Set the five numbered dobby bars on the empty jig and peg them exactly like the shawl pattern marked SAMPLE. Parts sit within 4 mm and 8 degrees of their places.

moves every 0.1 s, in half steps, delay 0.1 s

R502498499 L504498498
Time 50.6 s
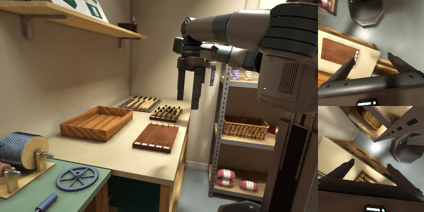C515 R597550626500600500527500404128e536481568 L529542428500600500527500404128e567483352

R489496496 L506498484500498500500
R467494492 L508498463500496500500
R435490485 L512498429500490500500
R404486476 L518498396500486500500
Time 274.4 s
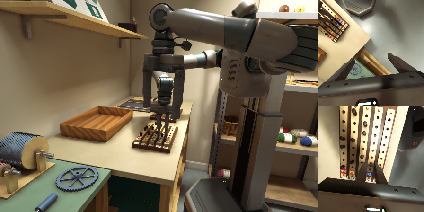C515 R509599479500600500597500477025e502514562 L503541394500600501564500423128e584490371

R502464504
R500442513
R498430528
R496438560e484456554
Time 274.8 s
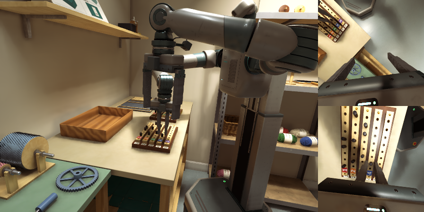C515 R509595479500600500597500477025e502512563 L503541394500600501564500423128e584490371

R491454596
R488470626
R487480642
R486488649
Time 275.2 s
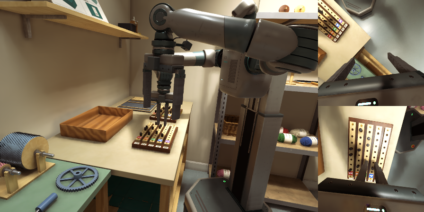C515 R507587492500600500597500477025e499506576 L503541394500600501564500423128e584490371

R487492651
R486496654e512486648
R486498654
R486498654
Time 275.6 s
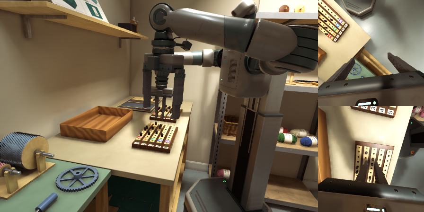C515 R504586515500600499597500477025e499505599 L503541394500600501564500423128e584490371

R488498653
R486498654
R486498654
R486498654e562490637
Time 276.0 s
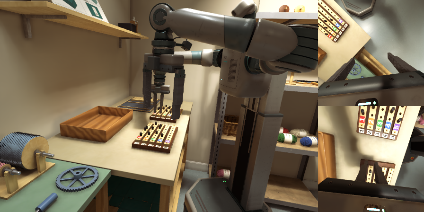C515 R502586539500600499597500477025e504503623 L503541394500600501564500423128e584490371

R487498651e569486631
R487498651
R487500651
R485500652
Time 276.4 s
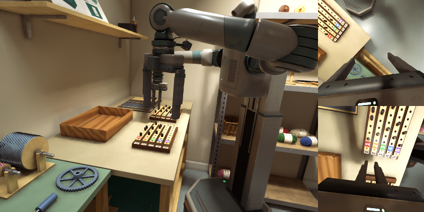C515 R499586563500600500597500477025e515501645 L503541394500600501564500423128e584490371

R486498654
R486498654
R486498654e595492589
R487498651e592488580
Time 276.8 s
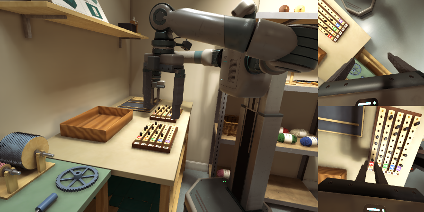C515 R496586587500600500597500477025e529501664 L503541394500600501564500423128e584490371

R485498652
R485500652
R485498652
R487498651
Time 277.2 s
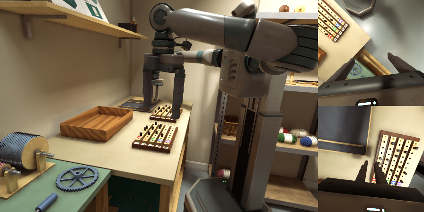C515 R493586611500600500597500477025e545499677 L503541394500600501564500423128e584490371

R487498651
R487498651
R487498651
R487498651
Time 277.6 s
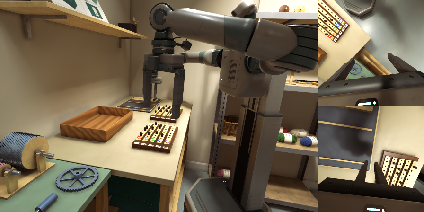C515 R490586635500600499597499477025e558500684 L503541394500600501564500423128e584490371

R485498652
R485500652
R487502651e521496512
R486508649e512496505
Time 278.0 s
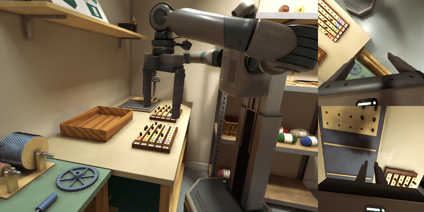C515 R487586659501600499597499478025e566500688 L503541394500600500564500423128e584490371

R485516647
R485528643
R487538638
R490542621
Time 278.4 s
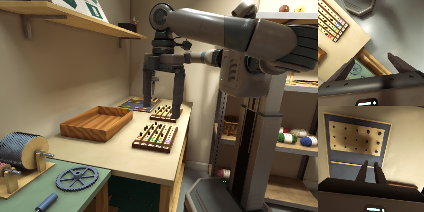C515 R485588683501600499597499477025e567500689 L503541394500600500564500423128e584490371

R491536596
R496524564
R497512535
hold
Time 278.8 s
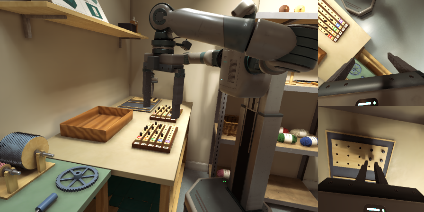C515 R483595700501600499597499477025e563502687 L503541394500600500564500423128e584490371

hold
R503498501
hold
hold
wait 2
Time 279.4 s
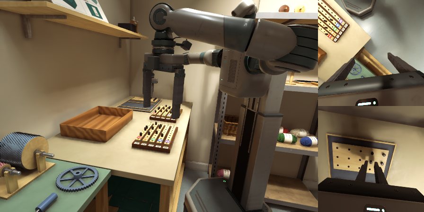C515 R483595702500600500597500477025e563502687 L503541394500600500564500423128e584490371

R502496495
hold
hold
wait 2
R502514499
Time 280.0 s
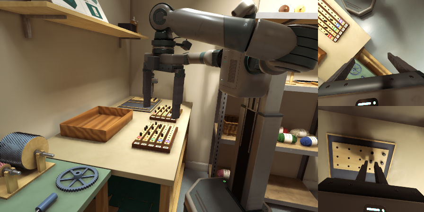C515 R483595702500600500597500477025e563502687 L503541394500600500564500423128e584490371

R502532499
R502544499
R502542499
R502530499
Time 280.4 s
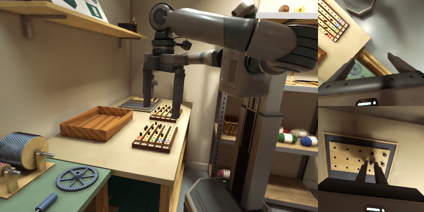C515 R483600702500600500597500477025e562504686 L503541394500600500564500423128e584490371

hold
hold
R504498498501500502483
hold
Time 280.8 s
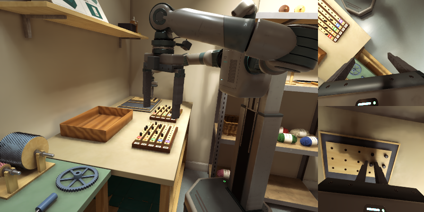C515 R483603702500600500597500477025e561505686 L503541394500600500564500423128e584490371

hold
R502498499500500500500
hold
R502498499500500500496
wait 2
R502476499
